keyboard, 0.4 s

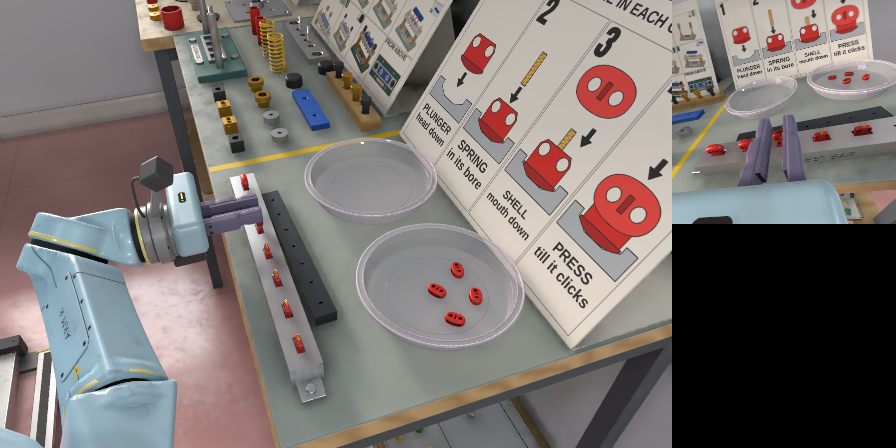R -104 389 463, 95 0 31, 31 0 -95, 14. Base. Camera 445, -1 66 75, 100 2 0

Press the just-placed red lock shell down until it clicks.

> f2 x1
